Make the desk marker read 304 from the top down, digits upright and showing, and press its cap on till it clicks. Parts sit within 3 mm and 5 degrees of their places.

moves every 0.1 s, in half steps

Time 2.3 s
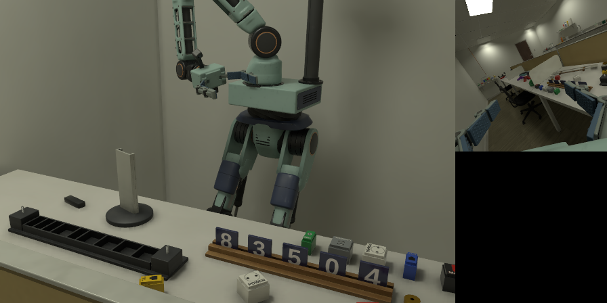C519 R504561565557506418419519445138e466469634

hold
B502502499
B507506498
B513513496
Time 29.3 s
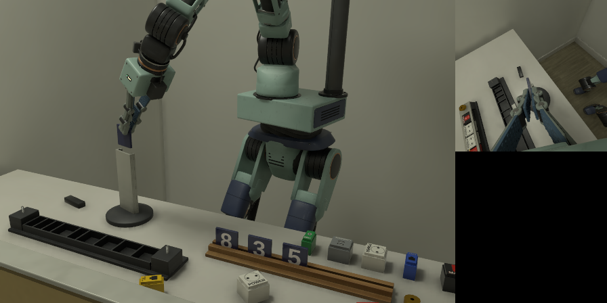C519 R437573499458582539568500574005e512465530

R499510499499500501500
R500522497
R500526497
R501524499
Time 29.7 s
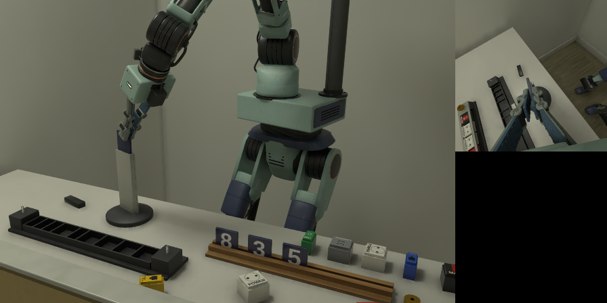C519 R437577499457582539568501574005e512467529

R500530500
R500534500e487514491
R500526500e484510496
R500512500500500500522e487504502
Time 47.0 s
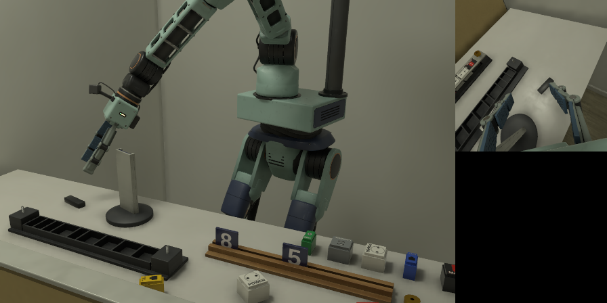C519 R407602515448582478461500592086e508484514

R468526517500464503500e440546496
R467528515499464501500e435544505
R468530517499464501500
R461542521500464503500
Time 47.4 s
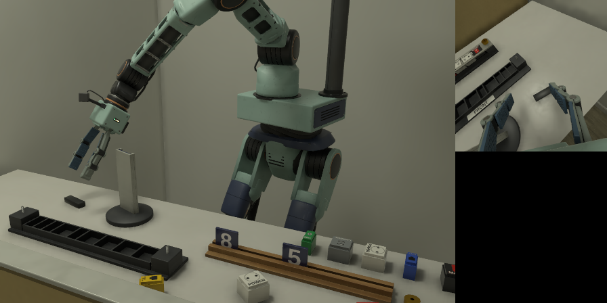C519 R401608518456582464437500578086e494494515

R456552524500466503500
R458556524500472500500
R467548521500482500500
R482526510499492501500
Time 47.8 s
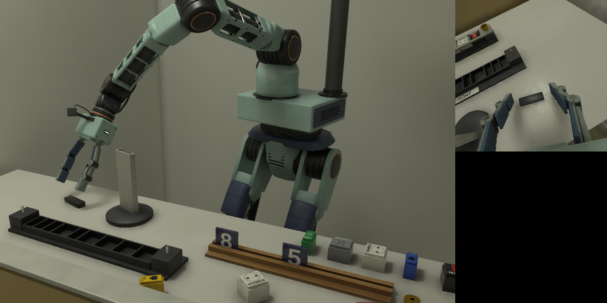C519 R392620523464582456422500563086e478506520

R494508503
Re503506494
hold
hold
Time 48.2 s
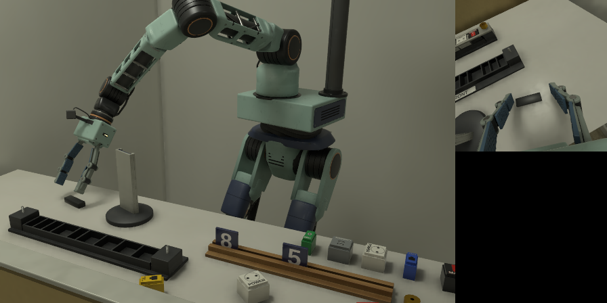C519 R392621524464582455422500562086e477508520

R507512496
R514522491501498499500
R515532492
R513534495501498501500
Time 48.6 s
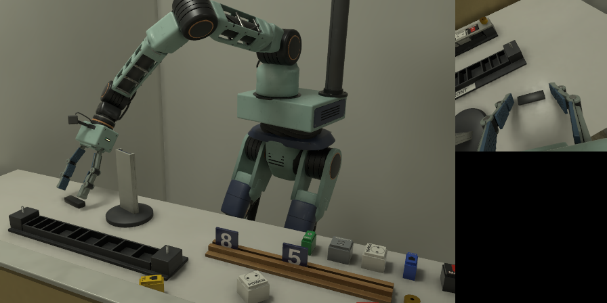C519 R394625522465582455421500562086e478510519

R507532498
R503522497
R500512500
hold
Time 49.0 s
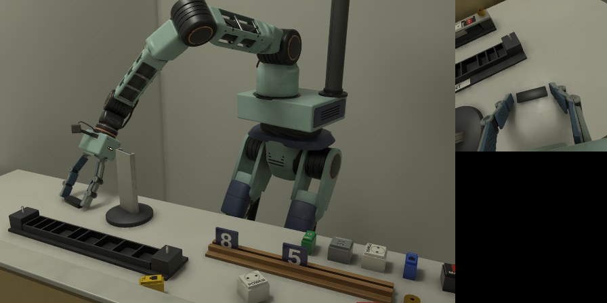C519 R395630522465582455421499561086e477513519

hold
R499500501500500500460
R500500500500500500460
R500500500500500500460
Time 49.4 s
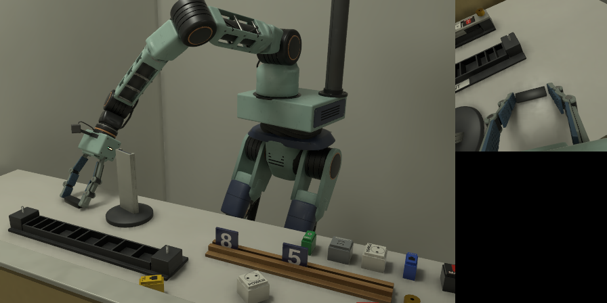C519 R395630522465582455421499561071e477513519

R501500499499500499460
R500502500499500499460
R500502500500500500490
R500502500500500500490
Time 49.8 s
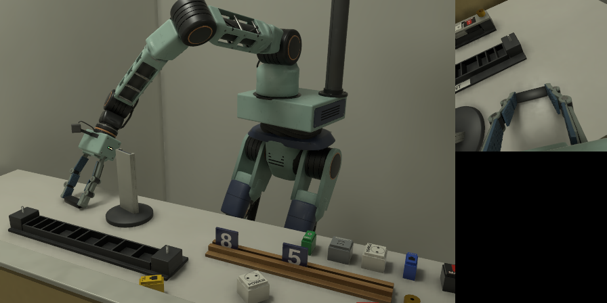C519 R395630522464582455421499561067e477513519

R500502500500500500490
hold
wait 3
R500478500e507488498
R500452500e516468498
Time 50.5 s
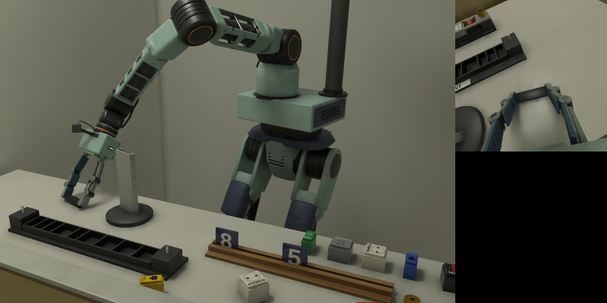C519 R395628522464582455421499561067e477512519

R501422499e521448501
R503406497e528432505
R510400495e536428506
R521402492e547428503
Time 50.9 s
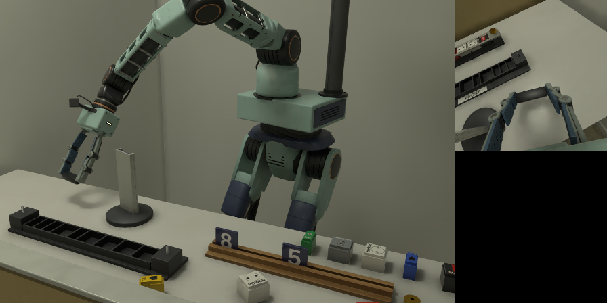C519 R396609522464582455421499561067e484499519

R536406482500502497500e561426499
R550416476500504497500e572428499
R561422470499506499500e585428500
R568430465499506499500e591432503
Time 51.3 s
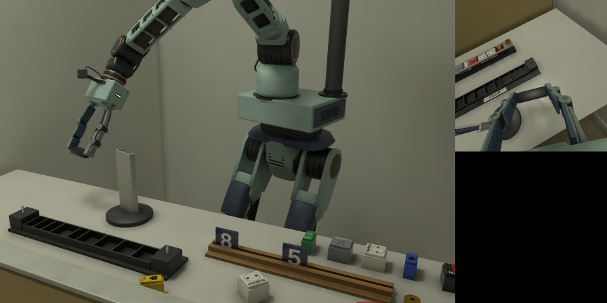C519 R406590517463582456423500564067e499483519

R574440462e594438508
R581454461501504499500e594446511
R586476458e592458510
R588494456e582472509
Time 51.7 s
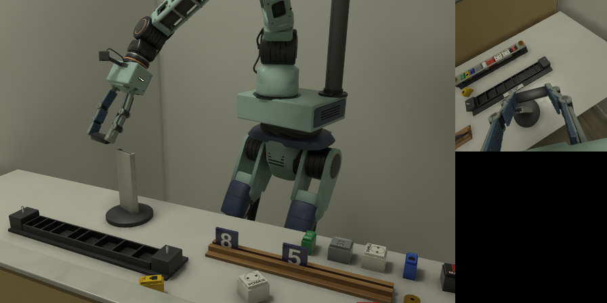C519 R423579509462582458425499566067e520471521

R572506464499500499500e562484506
R552508474
R525508488
R508504494501500499500
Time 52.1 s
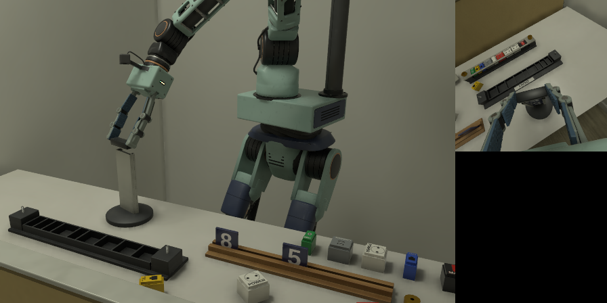C519 R434581503461582457425500567067e530469522

hold
R500500500
hold
R500506503
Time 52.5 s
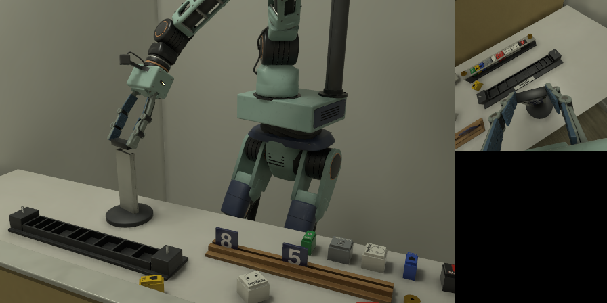C519 R434581503462582458425500567067e530468522

R503512506499502501500
R504516504
R504516501
R501516501
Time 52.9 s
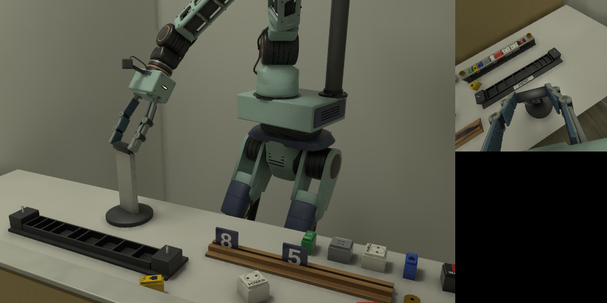C519 R435584503461582458426499567067e530470521

R500514500
R500510500
R500506500500500500510
hold
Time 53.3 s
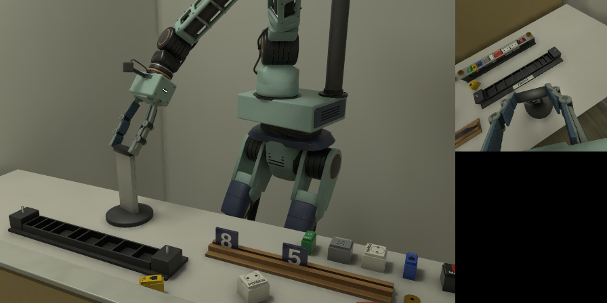C519 R435585503461581457426499567067e529471520

R499504499
hold
hold
hold
R500484500
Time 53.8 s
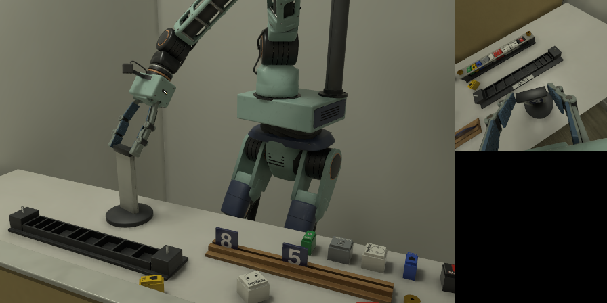C519 R435586503461582458426500567077e529472519

R500468500
R499472499
R497486497
hold
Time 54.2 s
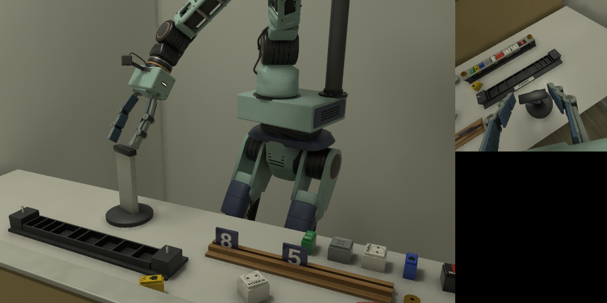C519 R435581503461582458426500567077e530468523

hold
hold
R500502500500500500460
R500500500500500500460
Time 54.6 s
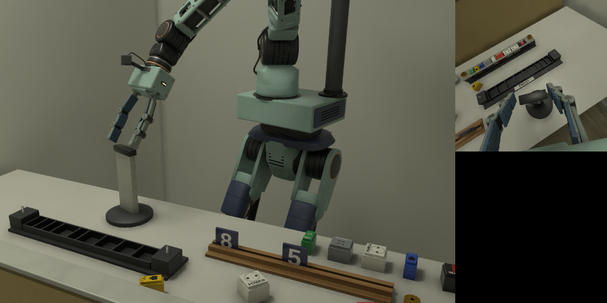C519 R435581503461582458426500567069e530468523

R500500500500500500460e501504496
R500500500500500500460e503504494
hold
hold
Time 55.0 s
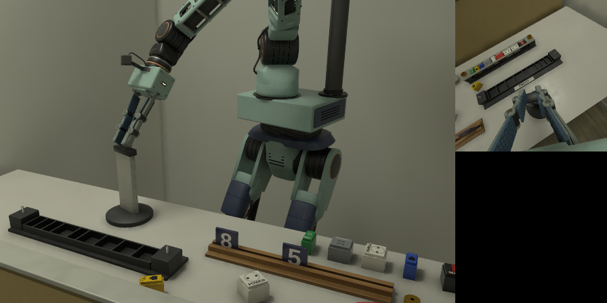C519 R435581503461582458426500567024e530468522

hold
hold
R500504500
R500512500
R499518499
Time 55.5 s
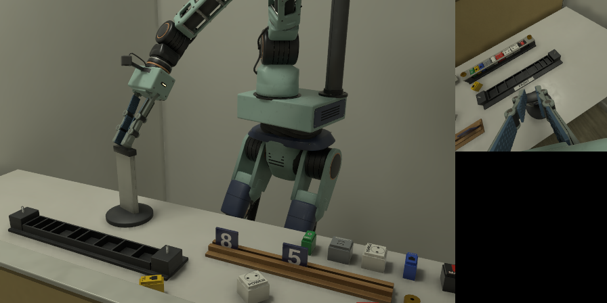C519 R434581503460581457426499567023e530469522

R499524499
R499530499
R498534496
R498538496
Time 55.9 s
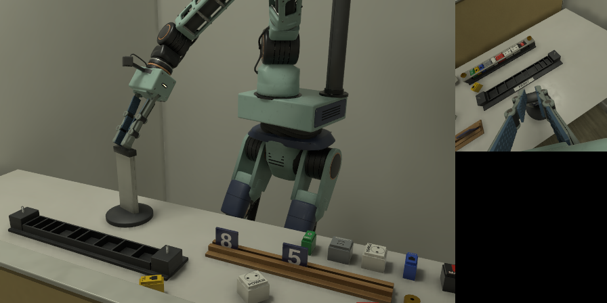C519 R434582503459580456426499568023e529470521

R497542494
R497544494
hold
hold
R498526496
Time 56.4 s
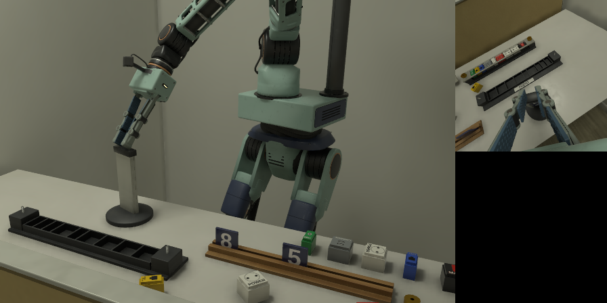C519 R434582503459580456426499568024e529470521

R501504499e504494507
R507472504e515474528
R515440514500500497540e526452552
R531430534499500499540e536440570
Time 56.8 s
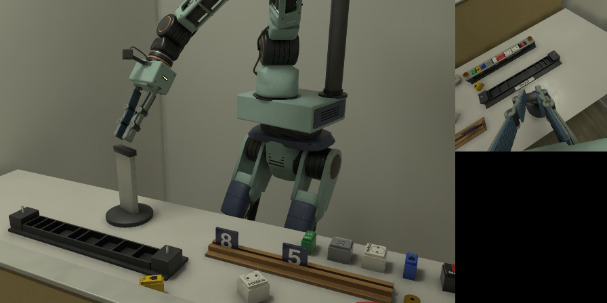C519 R436575504461582458426499567024e533464527

R544444550500500497540e542442578
R543460545500500497540e538454571
R531474534e529472551
R516488518e516486526
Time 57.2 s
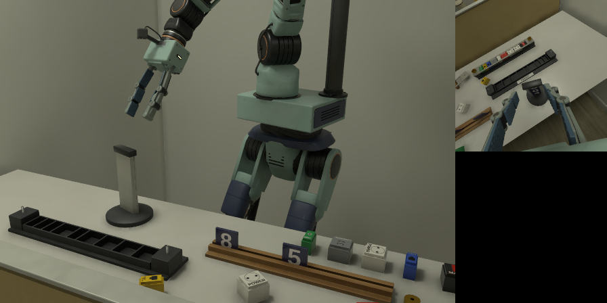C519 R444565513461582457426500568069e541454542

R506498505e504496507
Re500498500
hold
hold
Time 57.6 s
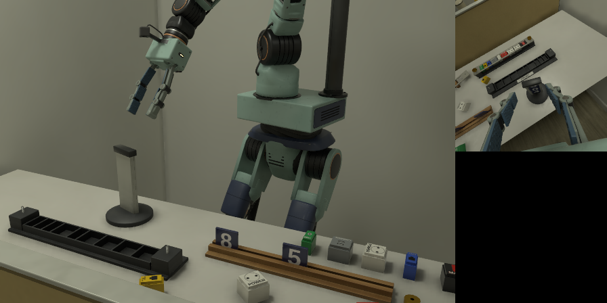C519 R445565514461582457426500567069e542454543

hold
hold
hold
hold
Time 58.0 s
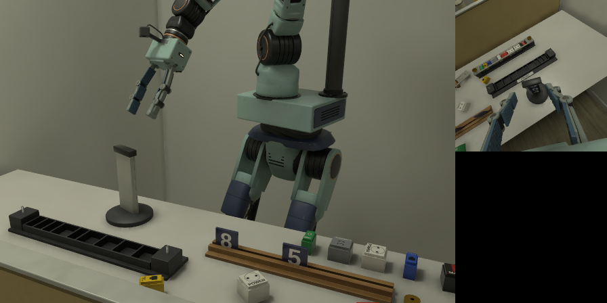C519 R445565514461582457426500567069e542454543

hold
hold
hold
hold
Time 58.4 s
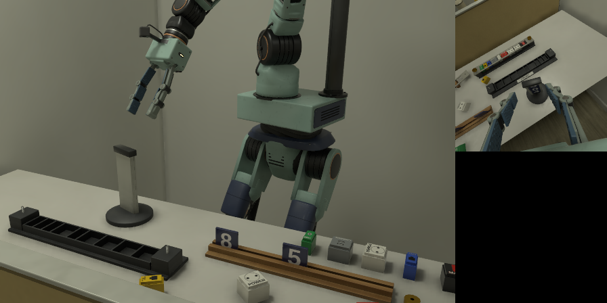C519 R445565514461582457426500567069e542454543

done
